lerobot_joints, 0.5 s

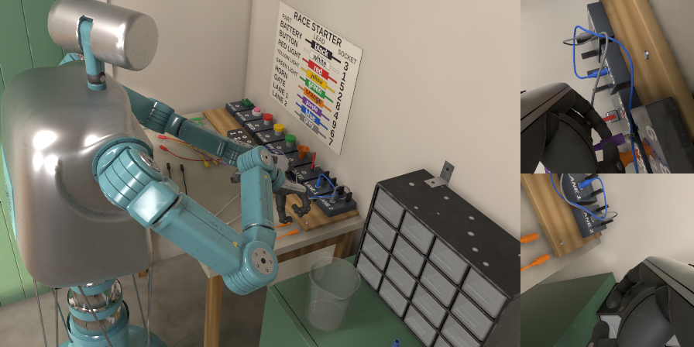R joints 50 32 -54 117 12 -103 35, 502 -199 134, 7 -42 -91, 99 16 0, 12, tips 18 28 107, 17 66 108, 6 44 75. L joints 55 17 -72 79 -16 -60 14, 650 116 80, 64 59 -50, -70 72 -4, 1, tips 17 -35 106, 19 -56 109, 7 -45 63. Torso joints 317. Base. Camera -137 -1006 994, 44 69 -58, 87 -48 9
{"right_j1.pos": 50.0, "right_j2.pos": 32.0, "right_j3.pos": -54.3, "right_j4.pos": 117.1, "right_j5.pos": 11.8, "right_j6.pos": -102.6, "right_j7.pos": 35.0, "right_grip.pos": 12, "right_thumb_x.pos": 17.7, "right_thumb_y.pos": 28.3, "right_thumb_z.pos": 106.6, "right_index_x.pos": 17.3, "right_index_y.pos": 66.0, "right_index_z.pos": 107.8, "right_middle_x.pos": 6.4, "right_middle_y.pos": 43.8, "right_middle_z.pos": 74.6, "left_j1.pos": 55.4, "left_j2.pos": 17.0, "left_j3.pos": -72.3, "left_j4.pos": 79.0, "left_j5.pos": -16.4, "left_j6.pos": -60.2, "left_j7.pos": 13.5, "left_grip.pos": 1, "left_thumb_x.pos": 17.5, "left_thumb_y.pos": -34.6, "left_thumb_z.pos": 106.4, "left_index_x.pos": 18.5, "left_index_y.pos": -55.7, "left_index_z.pos": 108.5, "left_middle_x.pos": 6.6, "left_middle_y.pos": -44.7, "left_middle_z.pos": 62.8, "t1.pos": 316.9, "forward.pos": 0.0, "left.pos": 0.0, "turn_left.pos": 0.0}

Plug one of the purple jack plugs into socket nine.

{"right_j1.pos": 50.0, "right_j2.pos": 32.0, "right_j3.pos": -54.4, "right_j4.pos": 117.1, "right_j5.pos": 11.8, "right_j6.pos": -102.6, "right_j7.pos": 35.0, "right_grip.pos": 12, "right_thumb_x.pos": 17.4, "right_thumb_y.pos": 27.5, "right_thumb_z.pos": 106.2, "right_index_x.pos": 17.1, "right_index_y.pos": 66.0, "right_index_z.pos": 107.5, "right_middle_x.pos": 6.4, "right_middle_y.pos": 43.8, "right_middle_z.pos": 74.6, "left_j1.pos": 54.5, "left_j2.pos": 16.4, "left_j3.pos": -72.3, "left_j4.pos": 77.1, "left_j5.pos": -17.5, "left_j6.pos": -58.7, "left_j7.pos": 14.9, "left_grip.pos": 0, "left_thumb_x.pos": 17.7, "left_thumb_y.pos": -40.6, "left_thumb_z.pos": 103.5, "left_index_x.pos": 19.5, "left_index_y.pos": -49.8, "left_index_z.pos": 105.5, "left_middle_x.pos": 6.6, "left_middle_y.pos": -44.3, "left_middle_z.pos": 62.9, "t1.pos": 316.9, "forward.pos": 0.0, "left.pos": 0.0, "turn_left.pos": 0.0}
